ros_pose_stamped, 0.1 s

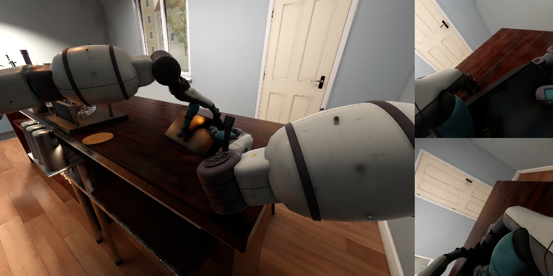R 670 297 65, 48 88 0, 84 -47 -26, 19, tips 22 38 153, 30 78 155, 6 77 154. L 722 406 25, 0 0 -100, -97 24 0, 119, tips 22 35 138, 30 -143 145, 6 -145 145. Camera 251 52 269, 74 51 -43, 57 -82 0
right_pose: {position: {x: 0.6702, y: 0.2965, z: 0.0654}, orientation: {x: -0.652, y: -0.276, z: -0.554, w: 0.437}}
right_gripper: {position: 0.0193}
right_thumb: {thumb_x: 0.0216, thumb_y: 0.0378, thumb_z: 0.1531}
right_index: {index_x: 0.0300, index_y: 0.0776, index_z: 0.1547}
right_middle: {middle_x: 0.0060, middle_y: 0.0774, middle_z: 0.1540}
left_pose: {position: {x: 0.7217, y: 0.4061, z: 0.0249}, orientation: {x: -0.617, y: 0.787, z: -0.002, w: 0.002}}
left_gripper: {position: 0.1190}
left_thumb: {thumb_x: 0.0216, thumb_y: 0.0347, thumb_z: 0.1382}
left_index: {index_x: 0.0299, index_y: -0.1434, index_z: 0.1448}
left_middle: {middle_x: 0.0058, middle_y: -0.1452, middle_z: 0.1448}

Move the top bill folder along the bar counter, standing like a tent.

right_pose: {position: {x: 0.6706, y: 0.2966, z: 0.0655}, orientation: {x: -0.653, y: -0.276, z: -0.554, w: 0.437}}
right_gripper: {position: 0.0195}
right_thumb: {thumb_x: 0.0216, thumb_y: 0.0380, thumb_z: 0.1531}
right_index: {index_x: 0.0299, index_y: 0.0773, index_z: 0.1543}
right_middle: {middle_x: 0.0061, middle_y: 0.0770, middle_z: 0.1541}
left_pose: {position: {x: 0.7217, y: 0.4061, z: 0.0290}, orientation: {x: -0.617, y: 0.787, z: -0.002, w: 0.002}}
left_thumb: {thumb_x: 0.0216, thumb_y: 0.0279, thumb_z: 0.1434}
left_index: {index_x: 0.0298, index_y: -0.1349, index_z: 0.1504}
left_middle: {middle_x: 0.0058, middle_y: -0.1368, middle_z: 0.1505}
